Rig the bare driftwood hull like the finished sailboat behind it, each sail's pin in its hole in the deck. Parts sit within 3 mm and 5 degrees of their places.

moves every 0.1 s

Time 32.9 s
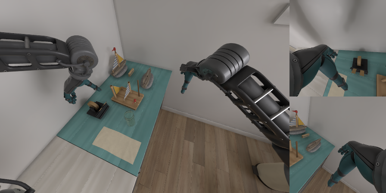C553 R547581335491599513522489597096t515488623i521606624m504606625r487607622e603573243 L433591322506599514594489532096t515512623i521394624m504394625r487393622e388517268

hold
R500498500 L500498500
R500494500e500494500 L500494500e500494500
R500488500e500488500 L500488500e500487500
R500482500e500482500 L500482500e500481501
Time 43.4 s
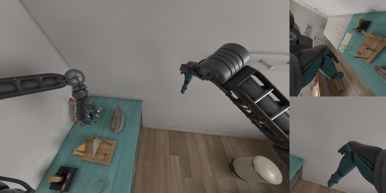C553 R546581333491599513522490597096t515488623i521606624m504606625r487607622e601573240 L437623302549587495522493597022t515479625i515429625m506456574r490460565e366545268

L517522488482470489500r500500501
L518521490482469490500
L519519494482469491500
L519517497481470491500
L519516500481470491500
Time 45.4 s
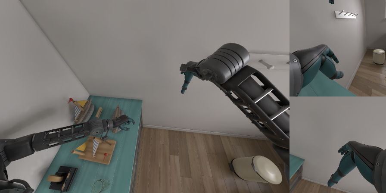C553 R545580331491599513523490597096t515488623i521606624m504606625r487607622e600572239 L476664306552585494434536434021t515479625i515429626m506457575r490460566e360600256

L503502485478512514500e509501518
L493499486483516511500e505500512
L485497488486519508500e505503507
L473500493486523506500e505506505
L459504498484527504500
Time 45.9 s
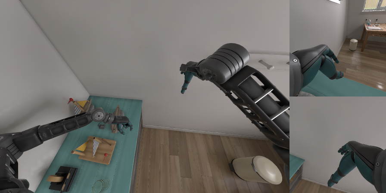C553 R546582333491599513522489597096t515488623i521606624m504606625r487607622e601573240 L469666299523584452410500457021t515479625i515429626m506457575r490460566e365603263

L449509504483525501500
L447513508484521499500
L446517509484516497500
L447519508484512496500
L455522498486508496500
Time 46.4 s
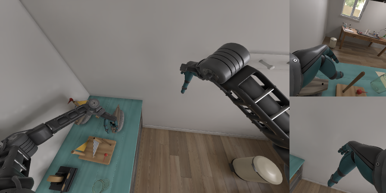C553 R545580331491599513523489597096t515488623i521606624m504606625r487607622e600572239 L440671300508566425401498487021t515479625i515429626m506457575r490460566e370609264

L465524487489505496500
L478521483492503498500
L488515486
L496509492499501500500
L497505496
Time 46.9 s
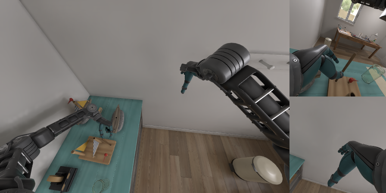C553 R545580331491599513523490597096t515488623i521606624m504606625r487607622e600572239 L432679294507558419400500492021t515479625i515429626m506457575r490460566e371613262

L499502498
hold
hold
hold
L500501500499500500500
hold
